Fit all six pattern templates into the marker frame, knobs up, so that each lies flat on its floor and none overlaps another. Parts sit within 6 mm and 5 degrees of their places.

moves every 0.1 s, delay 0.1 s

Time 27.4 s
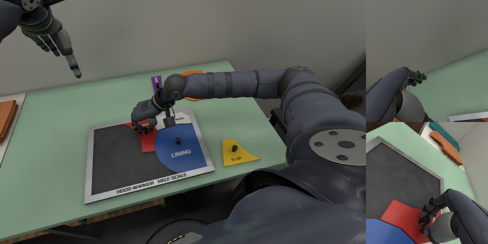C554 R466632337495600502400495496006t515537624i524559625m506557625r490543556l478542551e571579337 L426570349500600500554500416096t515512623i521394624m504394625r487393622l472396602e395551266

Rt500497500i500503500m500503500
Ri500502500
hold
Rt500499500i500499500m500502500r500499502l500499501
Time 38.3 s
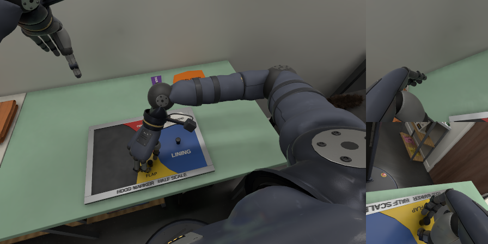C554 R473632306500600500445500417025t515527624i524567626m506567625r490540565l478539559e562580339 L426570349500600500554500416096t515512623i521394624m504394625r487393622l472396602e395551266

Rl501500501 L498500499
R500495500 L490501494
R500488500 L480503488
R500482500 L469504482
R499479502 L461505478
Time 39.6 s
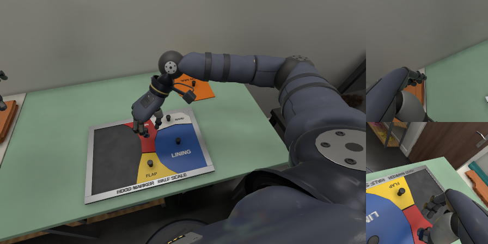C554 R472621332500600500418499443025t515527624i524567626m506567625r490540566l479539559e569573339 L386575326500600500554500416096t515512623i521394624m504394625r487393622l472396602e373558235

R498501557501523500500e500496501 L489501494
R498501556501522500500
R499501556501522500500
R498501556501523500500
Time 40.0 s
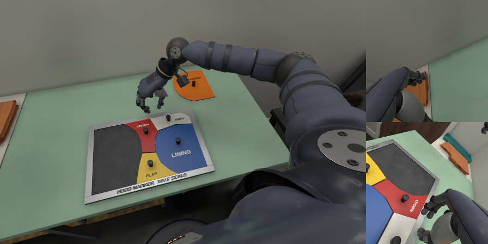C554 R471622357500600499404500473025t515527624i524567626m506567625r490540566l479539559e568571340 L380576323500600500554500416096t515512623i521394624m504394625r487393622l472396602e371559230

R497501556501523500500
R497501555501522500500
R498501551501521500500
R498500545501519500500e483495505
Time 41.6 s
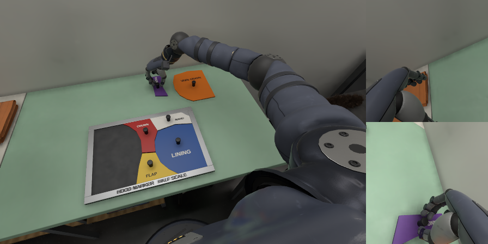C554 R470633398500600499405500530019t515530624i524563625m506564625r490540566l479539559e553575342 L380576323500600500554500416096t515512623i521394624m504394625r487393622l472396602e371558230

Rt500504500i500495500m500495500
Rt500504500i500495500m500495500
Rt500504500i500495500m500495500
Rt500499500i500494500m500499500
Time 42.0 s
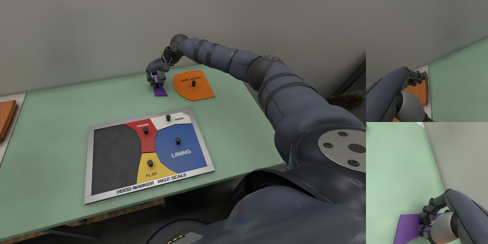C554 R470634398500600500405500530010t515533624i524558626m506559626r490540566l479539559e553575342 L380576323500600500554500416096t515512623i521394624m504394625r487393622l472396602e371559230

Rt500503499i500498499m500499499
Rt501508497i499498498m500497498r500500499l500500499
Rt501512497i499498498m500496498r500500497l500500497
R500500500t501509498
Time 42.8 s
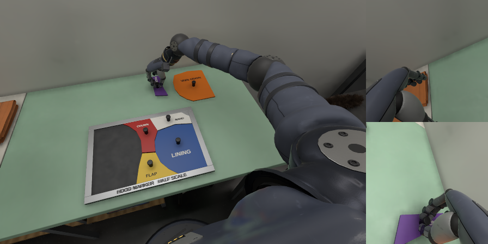C554 R470633398500600500405500530007t515535624i524556625m507557625r490540562l479539556e553575342 L380576323500600500554500416096t515512623i521394624m504394625r487393622l472396602e371559230

R500478500t501507498r500500497l500500498
R500484500m499495498l500500498
Rt501508498r500501497l500500498
Rl500501498
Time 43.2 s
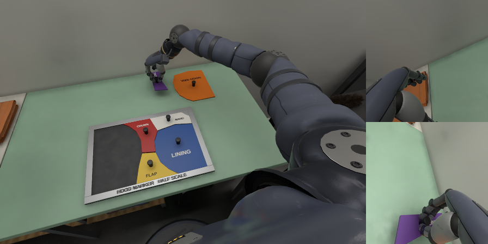C554 R470626398500600500405500530007t515535624i524556625m506557625r491540559l479540553e554572343 L380576323500600500554500416096t515512623i521394624m504394625r487393622l472396602e371559230

Ri499495498m500496498
R500499498500499500500r499501499
R498491488500495500500t501509497l500501499
R496484476500490500500r499501499e511492500
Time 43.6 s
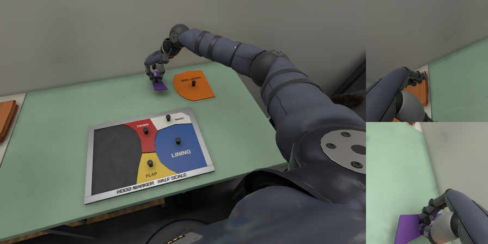C554 R470625398500600500405500530006t515535624i524555625m506557625r490541557l479541551e554572343 L380576323500600500554500416096t515512623i521394624m504394625r487393622l472396602e371558230

R493485463500484501500e513494499
R491492453500480501500e511500498
R491497447499477501500m500495498r500501500e509504497
R490499445499476501500e505504498
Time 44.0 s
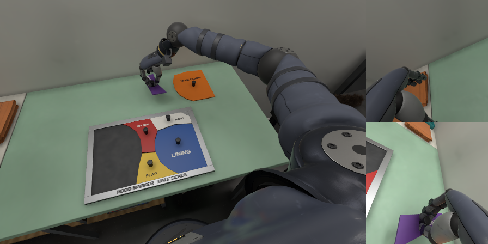C554 R467620383499600500400499509006t515535624i524556625m506557625r490542556l478542551e559570343 L380576323500600500554500416096t515512623i521394624m504394625r487393622l472396602e371558230

R489500444499475501500
R489500444499475501500
R489499444498476501500
R489499444498476501500
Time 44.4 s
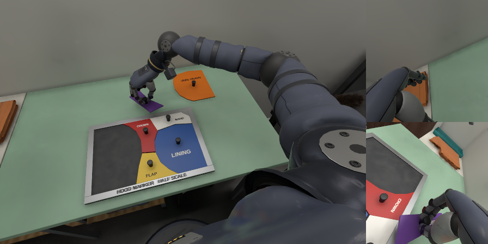C554 R463620359498600499404498472006t515535624i524556625m506557625r490543556l478542551e560572342 L380576323500600500554500416096t515512623i521394624m504394625r487393622l472396602e371558230

R489500443498476501500
R489500444499476501500e483504501
R489500444499476501500e479505501
R489499444499476500500e475505501
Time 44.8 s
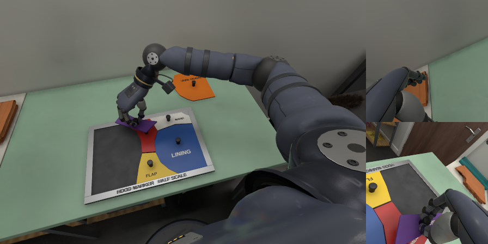C554 R458620335498600496420496440006t515535624i524556625m506557625r490543556l478542551e554575342 L380576323500600500554500416096t515512623i521394624m504394625r487393622l472396602e371559230

R490500444498475500500e471507500
R489499446498476500500e468506499
R490500449498478500500e467506497
R491500455499481500500
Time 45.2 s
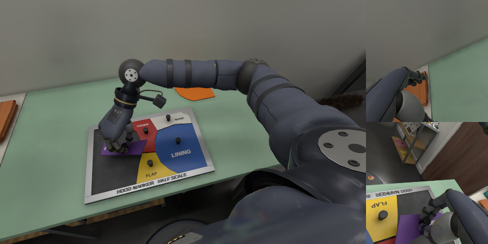C554 R454620311499600494446494416006t515535624i524556625m506557625r490543556l478542551e542577342 L380576323500600500554500416096t515512623i521394624m504394625r487393622l472396602e371558230

R493504464499485500500
R495509474499489500500
R498517487499494500500
R500521496
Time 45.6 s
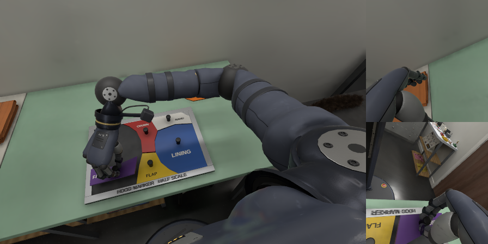C554 R451622295501600493468493406006t515535624i524556625m506557625r490543556l478542551e531581340 L380576323500600500554500416096t515512623i521394624m504394625r487393622l472396602e371559230

R500515500
hold
R500500500
hold
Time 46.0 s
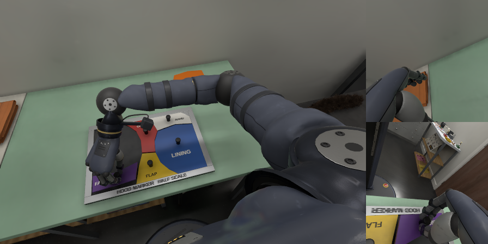C554 R450628294501600492469493405006t515535624i524556625m506557625r490543556l478542551e531584338 L380576323500600500554500416096t515512623i521394624m504394625r487393622l472396602e371559230

R501501500
R501504501501502503500
R501506501502503505500
R501506500502503504500
R500506499
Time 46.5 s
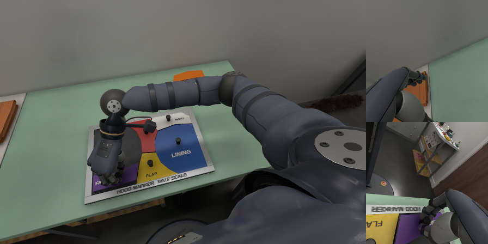C554 R451630294497600494467493406006t515535624i524556625m506557625r490543556l478542551e533585338 L380576323500600500554500416096t515512623i521394624m504394625r487393622l472396602e371559230

R499504498500500500500
R497502496
R497500494
R497500494
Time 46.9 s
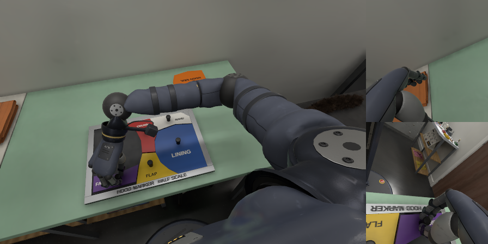C554 R450631293496600494466493406006t515535624i524556625m506557625r490543556l478542551e533586338 L380576323500600500554500416096t515512623i521394624m504394625r487393622l472396602e371559230

R499500496500500502500
R500502499500500503500
R501503500501500503500
R501503500501500502500t500507498i499496499m500496498
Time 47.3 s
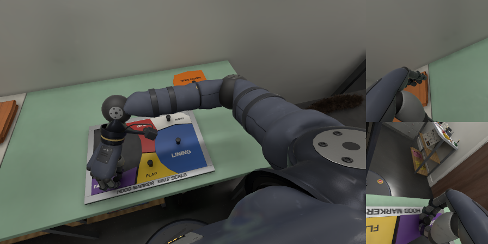C554 R449632292494600494466493406006t515535624i524555625m506557625r490543556l478542551e533587337 L380576323500600500554500416096t515512623i521394624m504394625r487393622l472396602e371559230

R500502500500500501500t500502499i500499499m500499499
Rt500499500i500501500m500501500
Rt500498500i500502500m500502500
Rt500497500i500503500m500503500
R501500500
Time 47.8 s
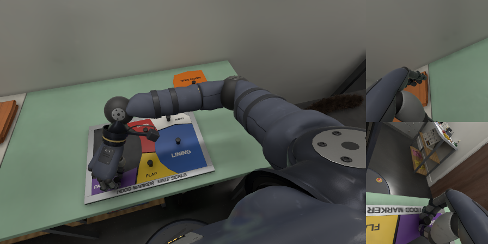C554 R449633292492600495467492406009t515534624i524557625m506558625r490543556l478542551e534587337 L380576323500600500554500416096t515512623i521394624m504394625r487393622l472396602e371559230

hold
R500499500t500497500i500506500m500505500r500498503l500499501
R500494500501500499500t500495500i500508500m500507500r500498506l501498505
R499487500502500498500r500498506l500498504
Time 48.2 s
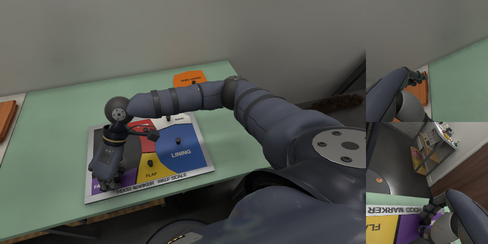C554 R450633292492600495467492406014t515531624i524560625m506561625r490542557l478542551e534587337 L380576323500600500554500416096t515512623i521394624m504394625r487393622l472396602e371559230

R499481500502500497500r500500503l501498504e491485506
R501477501502501495500r500500502l500499504
R506478510502508495500r500500502
R512483522502516496500r500499503
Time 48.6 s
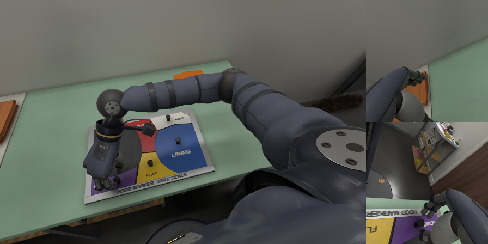C554 R450625292497600498466497406025t515527624i524567625m506567625r490541562l479539556e532581339 L380576323500600500554500416096t515512623i521394624m504394625r487393622l472396602e371558230

R520491535501525498500r500500502l501500502
R525497544500532500500r500500502
R528501549500536500500
R529501552500537500500
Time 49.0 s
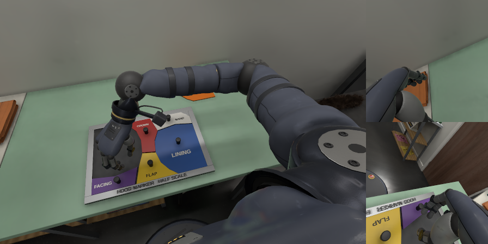C554 R457621306500600500436500423025t515527624i524567625m506567625r490540565l479539559e548577342 L380576323500600500554500416096t515512623i521394624m504394625r487393622l472396602e371558230

R530501553500538500500
R530501553500538500500e549486489
R530501552500538499500e543486488
R529500552500538499500e536487488
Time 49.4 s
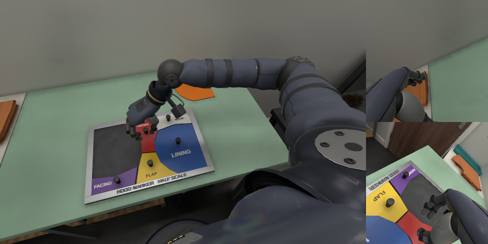C554 R470621329500600500405499470025t515527624i524567625m506567625r490540566l479539560e571573338 L380576323500600500554500416096t515512623i521394624m504394625r487393622l472396602e371558230

R529501552500538500500
R529501553501538500500
R530501553501539500500
R530500552500539500500
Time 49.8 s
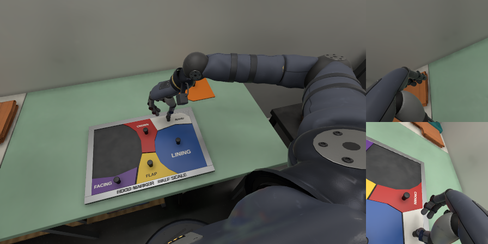C554 R482622351500600500403500526025t515527624i524567625m506567625r490540566l479539560e585568333 L380576323500600500554500416096t515512623i521394624m504394625r487393622l472396602e371559230

R529500553500538500500
R529501553500538499500
R529501553500539499500
R528501552500538499500
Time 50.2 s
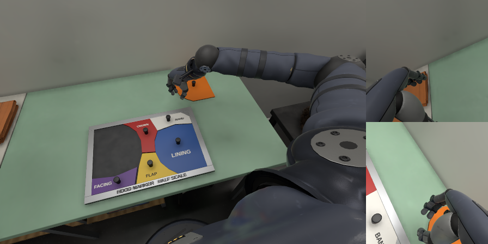C554 R495622374499600499433500574025t515527624i524567625m506567625r490540566l479539560e588568331 L380576323500600500554500416096t515512623i521394624m504394625r487393622l472396602e371559230

R526501548501536499500e488502507
R523501542501532499500
R518501533500525500500
R513501523500517500500
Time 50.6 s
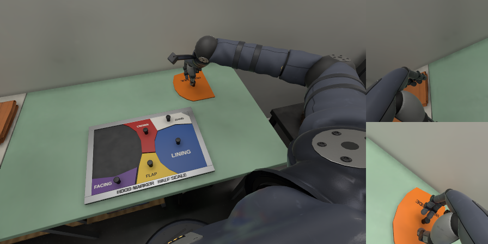C554 R507622395500600500479500598025t515527624i524567625m506567625r490540566l479539560e584569333 L380576323500600500554500416096t515512623i521394624m504394625r487393622l472396602e371559230

R506500512500509499500
hold
R499500500
hold
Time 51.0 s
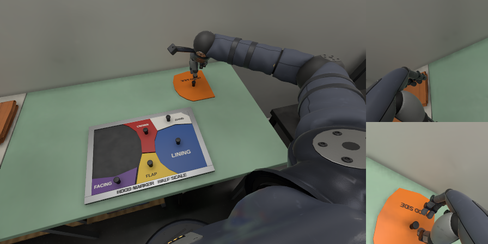C554 R510622402500600500496500600025t515527624i524567625m506567625r490540566l479539560e581570335 L380576323500600500554500416096t515512623i521394624m504394625r487393622l472396602e371559230

R500502500t500502500i500497500m500497500
R500511500i499500500m500499500
R500520499t500506499i499498499m500497499r500500498l500501498
R500523499t500499500i500501500m500501500r500500501l500501500
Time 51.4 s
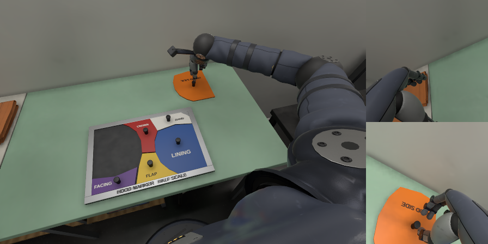C554 R510625402500600500495500600022t515528624i524566625m506565625r490540566l479539560e581571335 L380576323500600500554500416096t515512623i521394624m504394625r487393622l472396602e371559230

R500521500t500502500i500498500m500498500r500500499l500500499
R500515500t500499501i500500501m500498501r500500501l500500501
R500509499t500502501i500497501m500496501
R500504500t500503500i500496500m500496500l500500501
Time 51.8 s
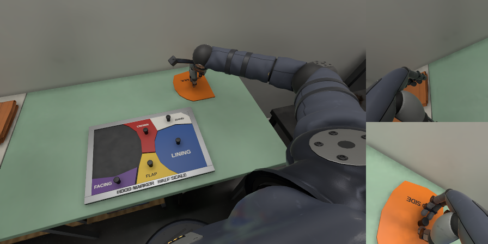C554 R510633401500600500495500600020t515530624i524565625m506563625r490540565l479539559e580574334 L380576323500600500554500416096t515512623i521394624m504394625r487393622l472396602e371559230

Rt500504500i500495500m500495500
Rt500504500i500494500m500494500
Rm500495500
Rt500504500i500495500m500494500
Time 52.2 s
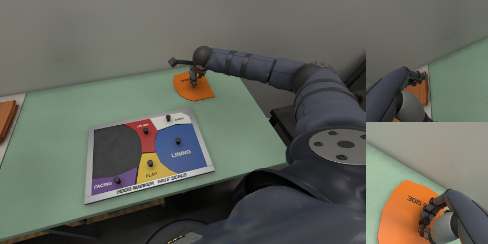C554 R510634402500600500495500600010t515533624i524559626m506558626r490540566l479539560e580574334 L380576323500600500554500416096t515512623i521394624m504394625r487393622l472396602e371559230

Rt500499500i500494500m500500499
Ri500494500
Rt500505499i499498499m500497499
Rt501512497i499498498m500494498r500500497l500500497
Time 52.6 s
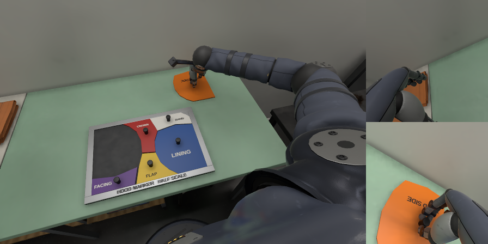C554 R510634402500600500495500600009t515532625i524555626m506557625r490540566l479539560e580574334 L380576323500600500554500416096t515512623i521394624m504394625r487393622l472396602e371559230

R500499499t501509498i499500498m500496499l501500497
R500495500t501508498i499498499r500500497
R500490500t501508498i499496499m499495498r500500497l501501498
R500482500l500500498
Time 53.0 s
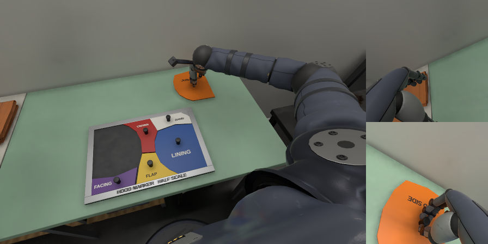C554 R510633401500600500495500600007t515534624i524556626m507556626r490540563l479539557e580574334 L380576323500600500554500416096t515512623i521394624m504394625r487393622l472396602e371559230

R500477499r500500497l500500498
R500482500t500509497i499495498m500494497r500500497l500500498
R500493500t500511497l500501498
Rt500512496i499494498m500493497r500501497l500501498
